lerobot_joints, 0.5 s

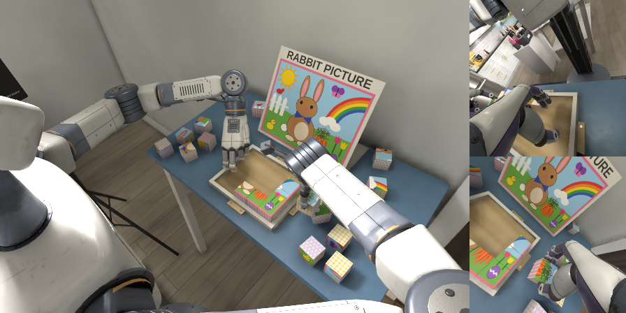R joints 111 48 -115 116 73 -63 67, 520 -175 959, -18 -3 -98, 98 10 -18, 40, tips 15 19 124, 24 74 125, 7 75 125, -10 42 56, -22 41 51. L joints 75 27 -74 78 112 -97 -90, 510 86 931, 1 -1 -100, 80 61 0, 54, tips 15 -12 124, 24 -81 126, 6 -81 125, -10 -40 66, -22 -39 59. Torso joints 670. Base. Camera 127 -376 1588, 44 52 -73, 69 -72 -10
{"right_j1.pos": 110.7, "right_j2.pos": 48.0, "right_j3.pos": -115.4, "right_j4.pos": 115.8, "right_j5.pos": 72.9, "right_j6.pos": -63.0, "right_j7.pos": 66.6, "right_grip.pos": 42, "right_thumb_x.pos": 14.9, "right_thumb_y.pos": 19.0, "right_thumb_z.pos": 124.2, "right_index_x.pos": 23.9, "right_index_y.pos": 74.3, "right_index_z.pos": 125.4, "right_middle_x.pos": 6.7, "right_middle_y.pos": 74.6, "right_middle_z.pos": 124.8, "right_ring_x.pos": -10.4, "right_ring_y.pos": 41.9, "right_ring_z.pos": 56.3, "right_little_x.pos": -21.8, "right_little_y.pos": 41.4, "right_little_z.pos": 51.3, "left_j1.pos": 75.3, "left_j2.pos": 27.0, "left_j3.pos": -73.7, "left_j4.pos": 77.5, "left_j5.pos": 112.5, "left_j6.pos": -97.5, "left_j7.pos": -90.4, "left_grip.pos": 56, "left_thumb_x.pos": 14.9, "left_thumb_y.pos": -12.3, "left_thumb_z.pos": 124.2, "left_index_x.pos": 23.9, "left_index_y.pos": -81.3, "left_index_z.pos": 125.5, "left_middle_x.pos": 6.4, "left_middle_y.pos": -80.7, "left_middle_z.pos": 125.1, "left_ring_x.pos": -9.7, "left_ring_y.pos": -39.7, "left_ring_z.pos": 65.8, "left_little_x.pos": -21.7, "left_little_y.pos": -38.9, "left_little_z.pos": 59.4, "t1.pos": 669.6, "forward.pos": 0.0, "left.pos": 0.0, "turn_left.pos": 0.0}

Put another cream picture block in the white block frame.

{"right_j1.pos": 105.6, "right_j2.pos": 38.8, "right_j3.pos": -109.5, "right_j4.pos": 105.9, "right_j5.pos": 92.9, "right_j6.pos": -51.5, "right_j7.pos": 13.9, "right_grip.pos": 27, "right_thumb_x.pos": 16.3, "right_thumb_y.pos": 38.0, "right_thumb_z.pos": 120.0, "right_index_x.pos": 22.5, "right_index_y.pos": 63.4, "right_index_z.pos": 123.3, "right_middle_x.pos": 6.3, "right_middle_y.pos": 64.8, "right_middle_z.pos": 122.1, "right_ring_x.pos": -10.1, "right_ring_y.pos": 41.7, "right_ring_z.pos": 56.3, "right_little_x.pos": -21.1, "right_little_y.pos": 40.6, "right_little_z.pos": 52.0, "left_j1.pos": 86.0, "left_j2.pos": 37.1, "left_j3.pos": -90.8, "left_j4.pos": 83.5, "left_j5.pos": 116.1, "left_j6.pos": -109.8, "left_j7.pos": -126.6, "left_grip.pos": 56, "left_thumb_x.pos": 15.1, "left_thumb_y.pos": -12.4, "left_thumb_z.pos": 124.2, "left_index_x.pos": 23.9, "left_index_y.pos": -81.6, "left_index_z.pos": 125.6, "left_middle_x.pos": 6.4, "left_middle_y.pos": -80.8, "left_middle_z.pos": 125.0, "left_ring_x.pos": -9.8, "left_ring_y.pos": -39.8, "left_ring_z.pos": 65.9, "left_little_x.pos": -21.5, "left_little_y.pos": -38.9, "left_little_z.pos": 59.4, "t1.pos": 667.4, "forward.pos": 0.0, "left.pos": 0.0, "turn_left.pos": 0.0}
